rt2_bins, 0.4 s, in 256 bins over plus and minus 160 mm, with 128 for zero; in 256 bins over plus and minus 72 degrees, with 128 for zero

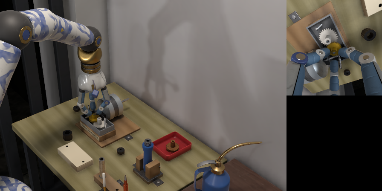R 524 234 84, 0 0 -100, -62 79 0, 20, tips 0 -18 147, 15 9 147, -16 9 147. Base. Camera -40 -891 950, 47 70 -55, 83 -56 0

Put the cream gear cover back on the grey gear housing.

0 115 119 171 128 128 151 169 128 116 128 138 134 128 117 134 128 128 128 128
